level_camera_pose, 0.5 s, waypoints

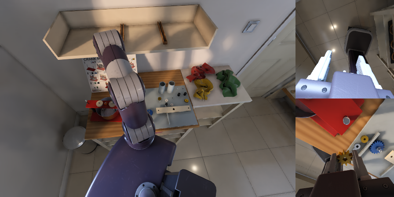R -121 744 355, 1 100 0, 65 -1 76, 35. L -392 604 -171, 0 100 0, 40 0 92, 60. Base. Head -67 58. Camera 897, 0 85 53, 100 0 0
R470686339501600500565499576035 L402651207500600500540500592060 B500500500 E500500

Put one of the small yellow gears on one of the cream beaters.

R443679345501600500542500591000 E501500
